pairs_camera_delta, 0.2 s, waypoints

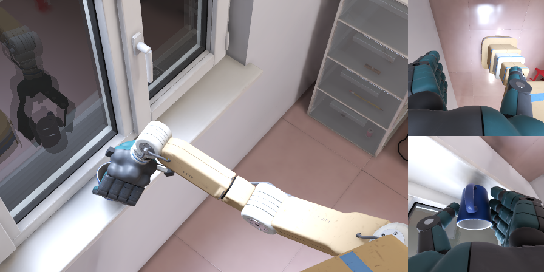R -253 128 1625, -48 44 76, -12 82 -56, 70, tips 0 -53 180, 43 43 183, 14 43 183, -14 43 183, -43 43 183. L -156 540 1056, 0 57 82, 64 -63 44, 156, tips 0 97 180, 43 -93 183, 14 -93 183, -14 -93 183, -43 -93 183. Camera 1532, 2 -55 -83

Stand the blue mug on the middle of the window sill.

R: position x=-31 y=+32 z=-15 rotation rx=-0.1 ry=-0.5 rz=-0.3 grip=-15 thumb thumb_x=+0 thumb_y=+25 thumb_z=-4 index index_x=+0 index_y=-12 index_z=-2 middle middle_x=+0 middle_y=-11 middle_z=-2 ring ring_x=+0 ring_y=-12 ring_z=-2 little little_x=+0 little_y=-11 little_z=-2 | L: position x=+0 y=-1 z=+0
